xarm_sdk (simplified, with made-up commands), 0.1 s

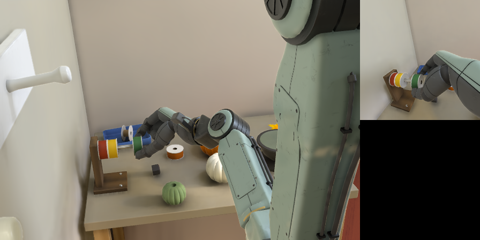R 632 -41 108, 48 61 -63, 87 -42 26, 27, tips 20 25 149, 19 86 150, 8 54 76, -13 52 68. Camera -188 354 613, 76 -48 -44, -55 -83 -5
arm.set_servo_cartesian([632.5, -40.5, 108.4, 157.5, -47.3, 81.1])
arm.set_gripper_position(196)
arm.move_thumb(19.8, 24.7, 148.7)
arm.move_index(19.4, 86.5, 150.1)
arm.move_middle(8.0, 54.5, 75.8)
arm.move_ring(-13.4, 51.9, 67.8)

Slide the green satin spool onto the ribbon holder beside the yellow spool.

arm.set_servo_cartesian([637.7, -31.5, 108.3, 157.4, -47.3, 81.2])
arm.set_gripper_position(83)
arm.move_thumb(19.8, 35.8, 146.7)
arm.move_index(21.4, 74.5, 148.1)
arm.move_middle(8.0, 54.1, 76.0)
arm.move_ring(-13.4, 52.0, 67.9)
